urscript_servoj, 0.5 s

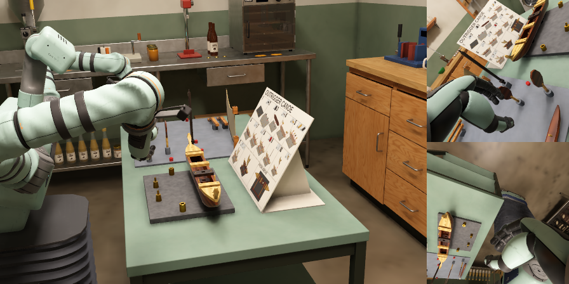R joints 66 124 -41 91 -59 124 -94, 403 -385 319, 31 93 -20, -42 -5 -90, 20, tips 13 23 105, 20 55 105, 5 56 105. L joints 78 131 -63 120 142 -54 -5, 428 408 175, 0 -1 -100, -90 44 0, 34, tips 12 -16 105, 20 -62 106, 6 -62 105. Torso joints 132. Base. Camera 357 -1330 626, 17 93 -32, 98 -20 -5
servoj([1.1578, 2.1595, -0.7173, 1.5930, -1.0353, 2.1570, -1.6447]) # right
rq_move(192) # right
set_thumb([0.013, 0.023, 0.105]) # right
set_index([0.020, 0.055, 0.105]) # right
set_middle([0.005, 0.056, 0.105]) # right
servoj([1.3679, 2.2790, -1.0978, 2.1023, 2.4843, -0.9510, -0.0822]) # left
rq_move(149) # left
set_thumb([0.012, -0.016, 0.105]) # left
set_index([0.020, -0.062, 0.106]) # left
set_middle([0.006, -0.062, 0.105]) # left
set_torso([0.132])
set_base([0.000, 0.000, 0.0000])

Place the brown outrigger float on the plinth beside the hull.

servoj([1.1573, 2.1575, -0.7153, 1.5923, -1.0371, 2.1569, -1.6425]) # right
rq_move(191) # right
servoj([1.3110, 2.4116, -1.3765, 2.0762, 2.3936, -0.6766, -0.1823]) # left
set_middle([0.006, -0.063, 0.105]) # left
set_base([0.000, 0.000, -0.0001])
